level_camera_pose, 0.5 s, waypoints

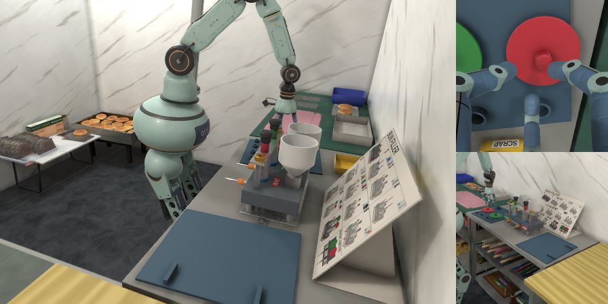R 262 461 1269, 0 100 -1, 80 1 60, 38, tips 0 -27 147, 23 14 147, -23 14 147. Base. Camera 543, 2 41 91, 100 -5 0
R565615567500600499580501560038t500500500i500500500m500500500 B500500500

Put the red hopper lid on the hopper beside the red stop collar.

R566619571500600500580500560038t500498500i500501500m500499500
